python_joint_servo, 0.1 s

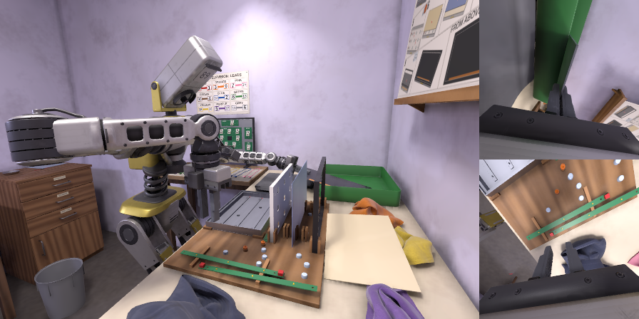R joints 130 81 -125 128 -82 90 156, 324 -322 163, 0 0 -100, 93 -36 0, 26. L joints -1 55 -4 95 94 -18 52, 547 386 89, 92 -30 -26, 26 -4 96, 2. Torso joints 361. Base. Camera 550 -805 401, -28 94 -20, 96 28 -4
right.servo_j([2.274, 1.408, -2.179, 2.234, -1.436, 1.572, 2.731])
right.gripper.move(0.026)
left.servo_j([-0.009, 0.953, -0.073, 1.655, 1.638, -0.317, 0.899])
left.gripper.move(0.002)
torso.move(0.361)
base.move(0.000, 0.000, 0.000)

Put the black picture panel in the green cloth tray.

left.servo_j([-0.009, 0.950, -0.070, 1.654, 1.635, -0.320, 0.898])
left.gripper.move(0.026)
